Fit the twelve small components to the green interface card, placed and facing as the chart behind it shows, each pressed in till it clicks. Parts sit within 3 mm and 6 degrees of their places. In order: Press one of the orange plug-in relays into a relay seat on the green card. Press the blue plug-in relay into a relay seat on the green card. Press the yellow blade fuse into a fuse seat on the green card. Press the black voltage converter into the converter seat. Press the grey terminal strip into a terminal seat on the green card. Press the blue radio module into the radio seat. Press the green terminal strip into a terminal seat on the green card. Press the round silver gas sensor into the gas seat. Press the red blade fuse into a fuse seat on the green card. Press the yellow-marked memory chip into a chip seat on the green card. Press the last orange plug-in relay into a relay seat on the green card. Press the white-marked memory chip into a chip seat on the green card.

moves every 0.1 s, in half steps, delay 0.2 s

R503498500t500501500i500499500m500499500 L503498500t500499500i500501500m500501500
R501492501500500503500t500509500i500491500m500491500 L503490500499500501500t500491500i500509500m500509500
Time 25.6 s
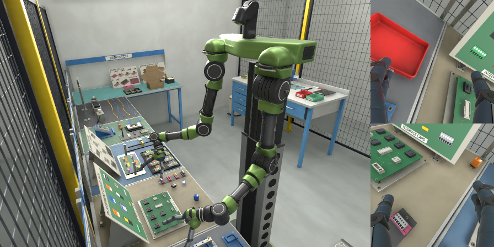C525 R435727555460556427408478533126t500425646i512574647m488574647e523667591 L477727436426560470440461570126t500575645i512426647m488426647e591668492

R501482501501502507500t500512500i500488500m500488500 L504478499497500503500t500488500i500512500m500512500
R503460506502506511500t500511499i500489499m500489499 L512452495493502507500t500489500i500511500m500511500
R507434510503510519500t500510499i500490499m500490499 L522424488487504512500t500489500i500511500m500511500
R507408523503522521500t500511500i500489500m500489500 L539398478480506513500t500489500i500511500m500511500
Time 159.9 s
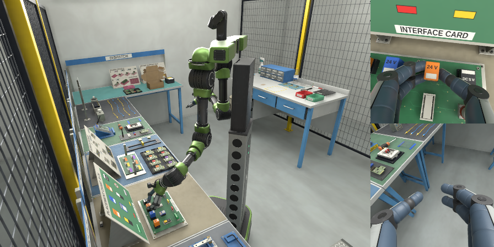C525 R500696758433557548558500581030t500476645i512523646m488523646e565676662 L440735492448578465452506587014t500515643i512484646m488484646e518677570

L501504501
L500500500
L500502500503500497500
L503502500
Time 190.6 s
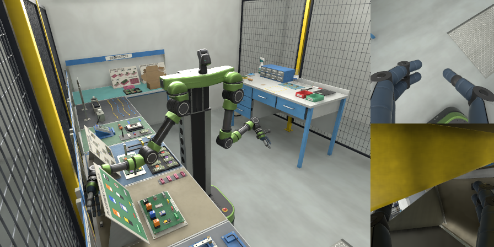C525 R374718467518559421489581558126t500425646i512574647m488574647e430706574 L666762679560579492478506403035t500526646i512475647m488475646e567732653

R506510492492498494500
R505510493492498497500
R506510495492498497500
R506510495492498497500
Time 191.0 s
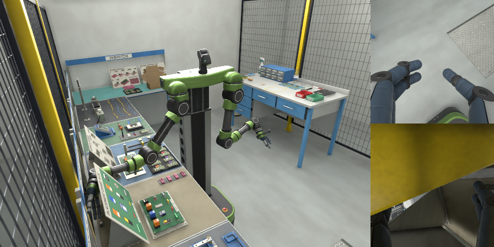C525 R375720465520555419492584554126t500425646i512574647m488574647e430706574 L666762679560579492478506403035t500526646i512475647m488475646e567732653

R506510495493498495500
R506510495494498497500
R507510496494498497500
R507510496493498498500
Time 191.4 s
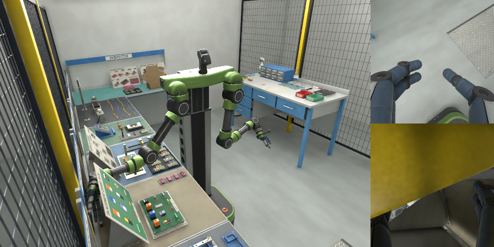C525 R376722464522551417493586550126t500425646i512574647m488574647e430705573 L666762679560579492478506403035t500526646i512475647m488475646e567732653

R507510496493498498500
R506510495
R506508495496498498500
R506508495496498498500
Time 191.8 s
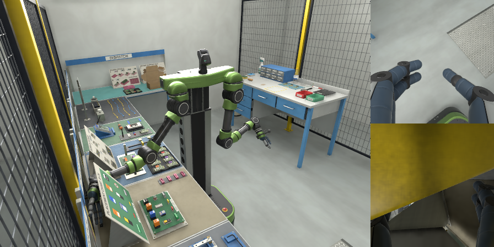C525 R377724463524548415493588547126t500425646i512574647m488574647e429704573 L666762679560579492478506403035t500526646i512475647m488475646e567732653

R506506495496498498500
R504506496
R504502499497498500500
hold
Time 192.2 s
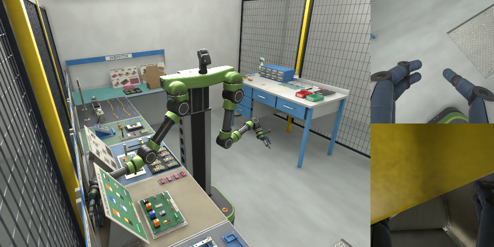C525 R378725462525545415494589545126t500425646i512574647m488574647e429703571 L666762679560579492478506403035t500526646i512475647m488475646e567732653

hold
hold
hold
hold
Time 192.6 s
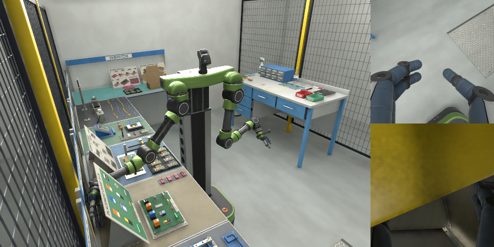C525 R378726461526544414494589544126t500425646i512574647m488574647e428702571 L666762679560579492478506403035t500526646i512475647m488475646e567732653

hold
R501496501
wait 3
R501498501499500499500
R500498500497502497500
R501500499497502494500
R501502499497502494500
R503504497
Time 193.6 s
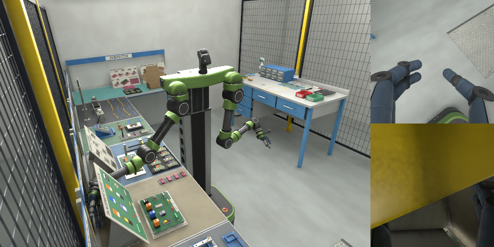C525 R378726461526543414495590544126t500425646i512574647m488574647e428702571 L666762679560579492478506403035t500526646i512475647m488475646e567732653

R503504497
R503504497500498500500
R504506499
R504504502503496503500
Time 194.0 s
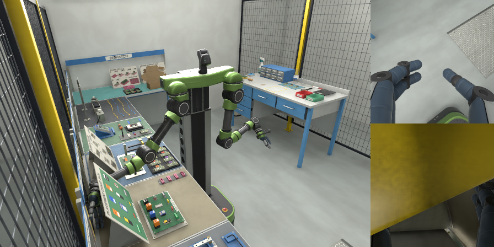C525 R378727460527542413497590543126t500425646i512574647m488574647e428702570 L666762679560579492478506403035t500526646i512475647m488475646e567732653

R506504503504496504500
R504500504504496507500
R503498506504498507500
R500496506505498506500
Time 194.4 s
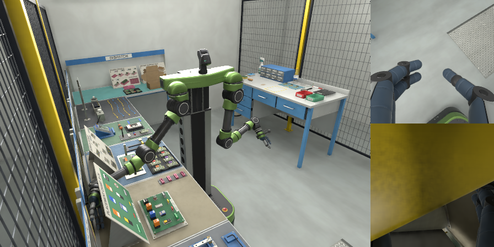C525 R379728460528544415495590544126t500425646i512574647m488574647e427701569 L666762679560579492478506403035t500526646i512475647m488475646e567732653

R498498507507500505500
R498498507
R498498510503502503500
R498498510503502503500
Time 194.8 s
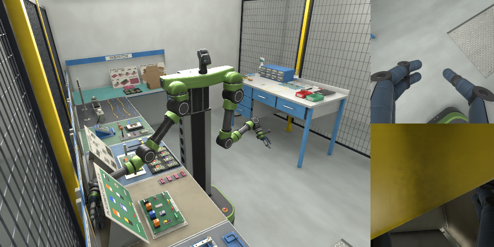C525 R379728460527547416491588547126t500425646i512574647m488574647e428701570 L666762679560579492478506403035t500526646i512475647m488475646e567732653

R497498508504502502500
R497498508504502502500
R497498508504502502500
R497498508
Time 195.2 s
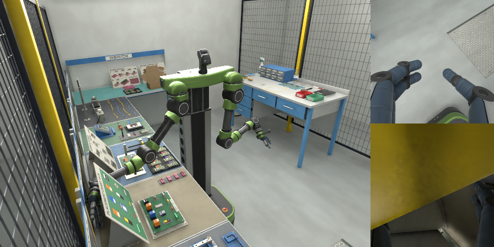C525 R378728461526549417491587549126t500425646i512574647m488574647e428702571 L666762679560579492478506403035t500526646i512475647m488475646e567732653

R498498507503500503500
hold
R500498506501500501500
hold
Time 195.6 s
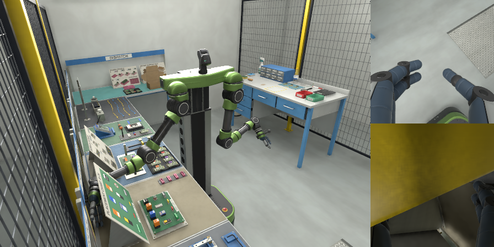C525 R378728462524551418490586550126t500425646i512574647m488574647e429703571 L666762679560579492478506403035t500526646i512475647m488475646e567732653

hold
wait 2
R500496503500502500500
R498498504
R497498506503504500500
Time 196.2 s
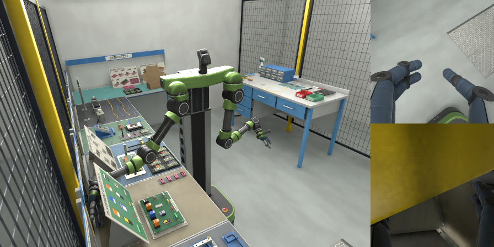C525 R378729463524552418490586551126t500425646i512574647m488574647e429703571 L666762679560579492478506403035t500526646i512475647m488475646e567732653

R495498507
R495498507504504502500
R495498507
R495498507504502502500
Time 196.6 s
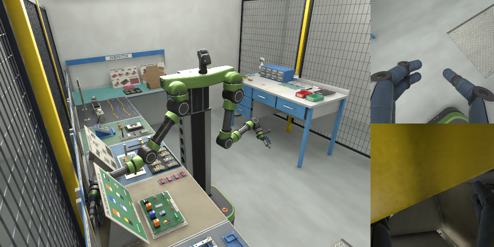C525 R377729463523553418491585552126t500425646i512574647m488574647e429704572 L666762679560579492478506403035t500526646i512475647m488475646e567732653

R495498507
R497498506503502503500
R497496506503502503500
R498498507503500503500
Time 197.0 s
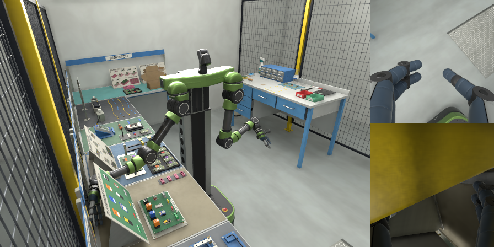C525 R376729464521555419491584554126t500425646i512574647m488574647e429704572 L666762679560579492478506403035t500526646i512475647m488475646e567732653

R498496507503500503500
R495498507503500503500
R495498507503500503500
hold
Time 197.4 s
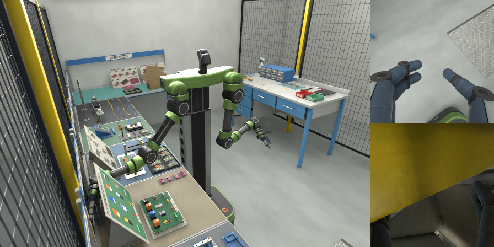C525 R375729464520556420490583555126t500425646i512574647m488574647e429705573 L666762679560579492478506403035t500526646i512475647m488475646e567732653

R500498506501500501500
hold
hold
R501498501
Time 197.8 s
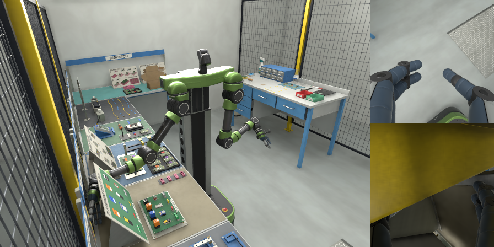C525 R375729465520557420489582556126t500425646i512574647m488574647e429705573 L666762679560579492478506403035t500526646i512475647m488475646e567732653

hold
hold
Ri500498500
Ri500494500
Ri500494500
Ri500493500
Ri500491500
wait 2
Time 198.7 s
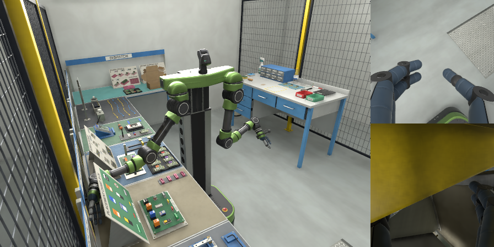C525 R375729465519557420489582556126t500425646i512567647m488574647e429705573 L666762679560579492478506403035t500526646i512475647m488475646e567732653

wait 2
R501496501501500499500
R503494500503502497500
R504492499502502496500
R504492502503502494500
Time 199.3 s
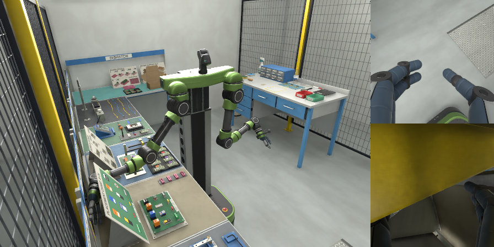C525 R375729465520558421489582557124t500425646i512560647m488574647e429705573 L666762679560579492478506403035t500526646i512475647m488475646e567732653

R506492503503502494500
R505494506505500493500
R504496507505500493500
R504496507
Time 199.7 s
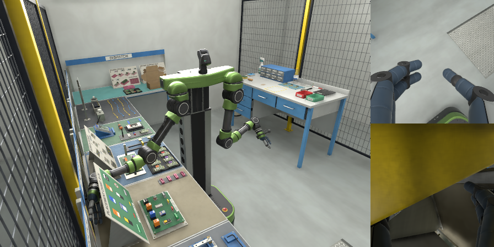C525 R375728465520558421492581558124t500425646i512560647m488574647e430705573 L666762679560579492478506403035t500526646i512475647m488475646e567732653

R502496509504502496500
R502498509506502497500
R501498510507500499500
R501500510507500499500
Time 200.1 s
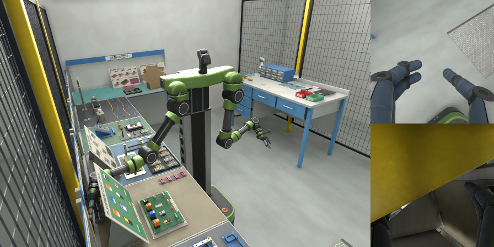C525 R376728465522560423494580560124t500425646i512560647m488574647e430705573 L666762679560579492478506403035t500526646i512475647m488475646e567732653

R500500508507500499500
R500500508507500499500
R500500508508500500500
R500500508507500502500
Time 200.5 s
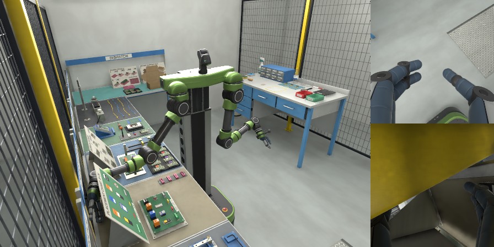C525 R376728467522563425495577563124t500425646i512560647m488574647e430706574 L666762679560579492478506403035t500526646i512475647m488475646e567732653

R500500508507502502500
R500502508507500502500
R500502508507500502500
R500502508508500503500
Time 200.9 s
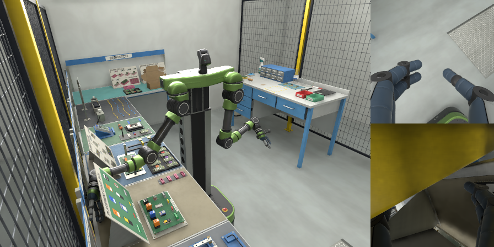C525 R375729468522566428495575566124t500425646i512560647m488574647e430706574 L666762679560579492478506403035t500526646i512475647m488475646e567732653

R500504508508500503500
R501504507507500502500
R500506506506500503500
R498504504
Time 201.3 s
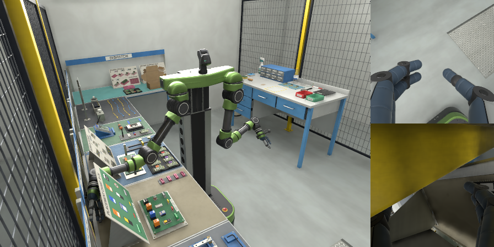C525 R375730469521569431494572570124t500425646i512560647m488574647e430706574 L666762679560579492478506403035t500526646i512475647m488475646e567732653

R497502503501498504500
R499500501498498507500
R499498501497498508500
R497496500497498508500
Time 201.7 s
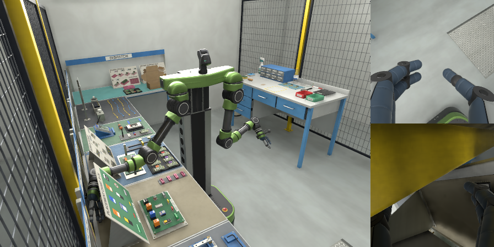C525 R375731469520571432493570571124t500425646i512560647m488574647e430705573 L666762679560579492478506403035t500526646i512475647m488475646e567732653

R497496500495498510500
R497494500495498510500
R497496500
hold
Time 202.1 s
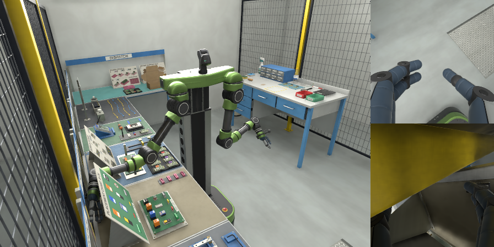C525 R374731469517571432489570570124t500425646i512560647m488574647e430705573 L666762679560579492478506403035t500526646i512475647m488475646e567732653

hold
hold
hold
hold
